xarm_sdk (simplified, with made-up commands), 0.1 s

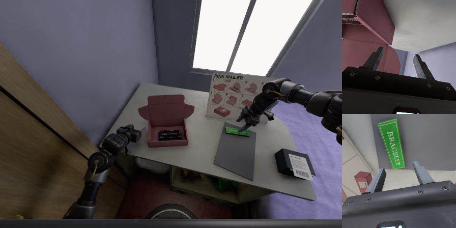R 587 -412 94, 2 20 -98, -99 15 1, 67. L 556 190 111, 80 -22 -56, 27 96 0, 72. Base. Head 0 49. Camera 128 -1 720, 66 0 -75, 0 -100 0
right.set_servo_cartesian([587.1, -411.7, 94.2, 179.6, 11.7, -98.7])
right.set_gripper_position(515)
left.set_servo_cartesian([555.8, 189.8, 110.5, -179.8, 55.9, 164.6])
left.set_gripper_position(560)
base.move(0.0, 0.0, 0.0)
head.move(0.0, 48.8)

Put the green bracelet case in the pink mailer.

right.set_servo_cartesian([587.6, -427.7, 93.4, 180.0, 11.8, -99.8])
left.set_servo_cartesian([555.8, 190.1, 110.3, -179.7, 55.9, 164.7])
head.move(0.2, 48.7)
